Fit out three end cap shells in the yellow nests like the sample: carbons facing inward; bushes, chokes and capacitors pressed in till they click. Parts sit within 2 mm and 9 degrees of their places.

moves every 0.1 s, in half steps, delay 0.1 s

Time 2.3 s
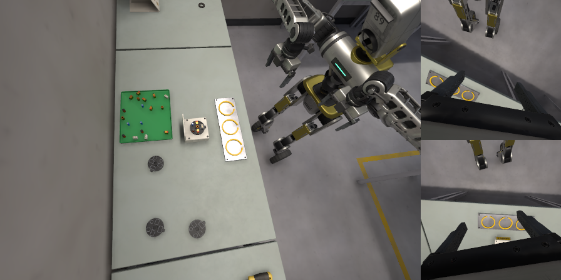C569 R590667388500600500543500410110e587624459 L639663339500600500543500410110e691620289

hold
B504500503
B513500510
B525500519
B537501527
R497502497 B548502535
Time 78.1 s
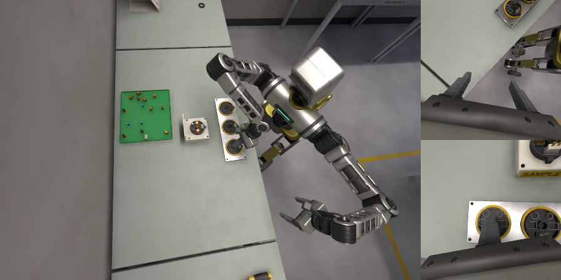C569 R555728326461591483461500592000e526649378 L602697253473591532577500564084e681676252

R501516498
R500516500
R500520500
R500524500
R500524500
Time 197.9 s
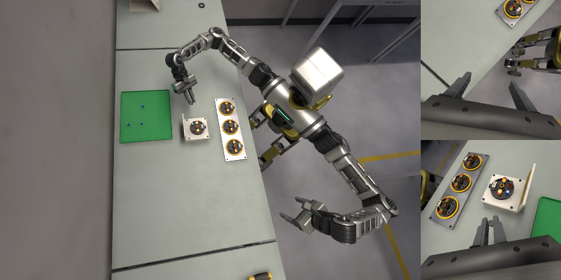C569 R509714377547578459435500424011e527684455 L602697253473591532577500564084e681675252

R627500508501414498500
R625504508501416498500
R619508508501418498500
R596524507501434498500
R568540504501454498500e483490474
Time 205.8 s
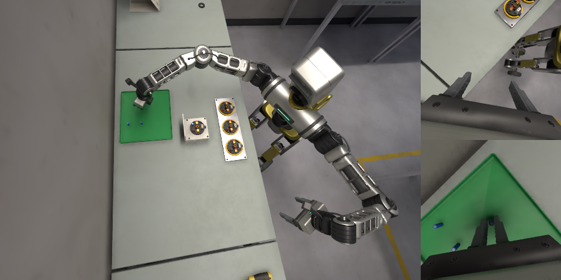C569 R434734381471595510534500594009e510676415 L602697253473591532577500564084e681676252

hold
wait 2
R500484500
R502466501
R518442495e509466511
R540428492
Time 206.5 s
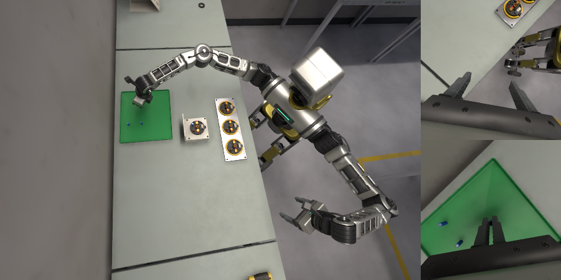C569 R436727380471595510534500594009e511672416 L602697253473591532577500564084e681676252

R571434488
R596454488
R612472489
R618486491
R620496491
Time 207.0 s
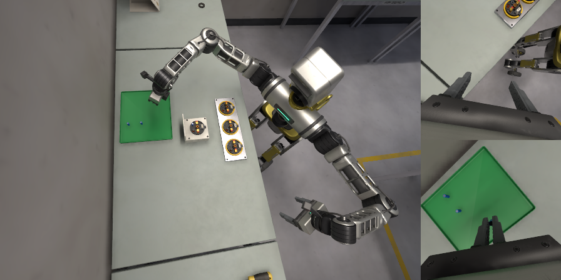C569 R462715377470595510534500594009e517666432 L602697253473591532577500564084e681676252

R619500493
R619500493501502498500e514498529
R620502491e511492518
R619502487e506490506
R618502484e504486495
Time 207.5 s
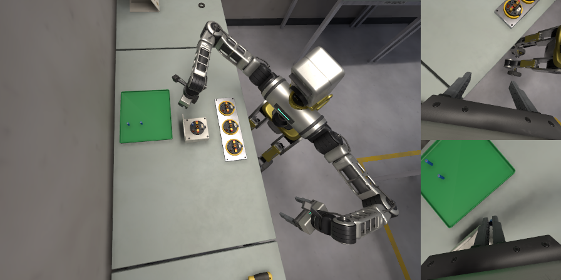C569 R495715374470595510534501594009e520665440 L602697253473591532577500564084e681675252

R619502481501502496500e500476481
R619502474e498464466
R616502469499502497500
R616502465
R612506462
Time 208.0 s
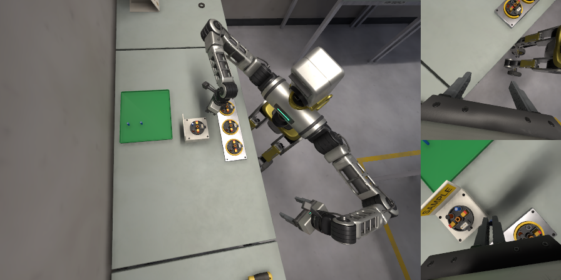C569 R527715367470595511536501593009e520655429 L602697253473591532577500564084e681676252

R604512461
R583528469501502496500e508462413
R557542478
R529540486
R512528495
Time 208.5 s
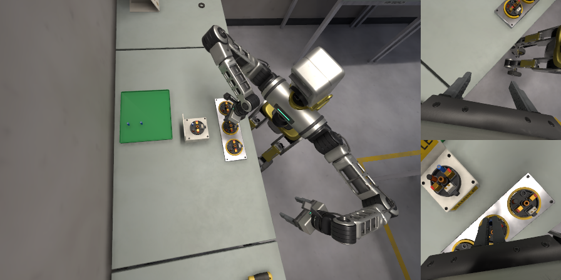C569 R545723359471595512537500593009e521647408 L602697253473591532577500564084e681676252

R504514499
hold
hold
hold
R498508499
R498516499
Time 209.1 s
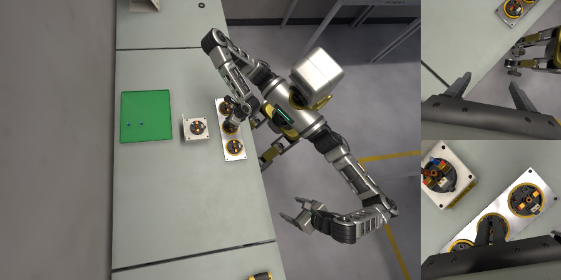C569 R546725359472595511536500593009e520648407 L602697253473591532577500564084e681676252

R498520499
R501522498
R501522498
R500518500
hold
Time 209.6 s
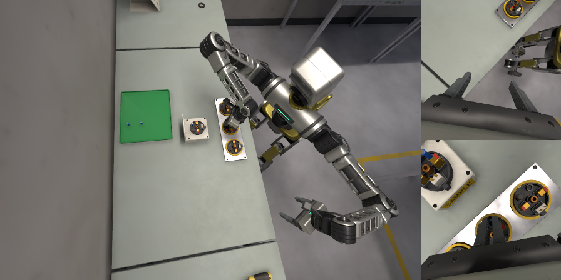C569 R546730359472595512537500593009e519650404 L602697253473591532577500564084e681676252

R500502500
R500500500
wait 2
R500506500
R500510500
R500512500
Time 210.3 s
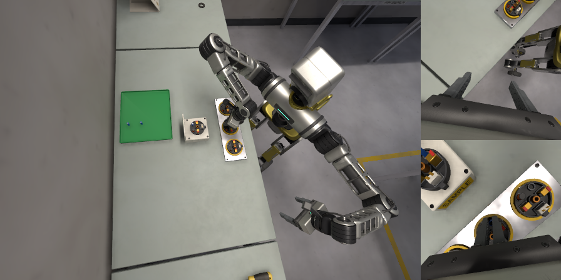C569 R546731359471595511537500593009e519650403 L602697253473591532577500564084e681676252

R500516500
hold
hold
R500506500
R500500500
R500500500498498499500
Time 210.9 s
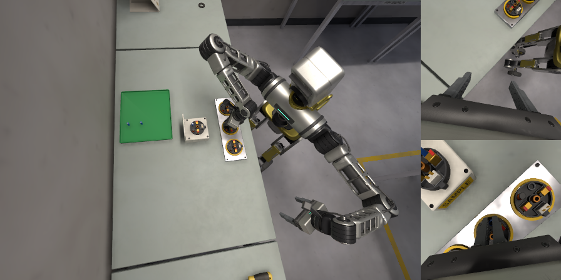C569 R546731359471595512536500593009e519650403 L602697253473591532577500564084e681676252

R500500500500498500510
R500500500500500500504
hold
hold
hold
hold
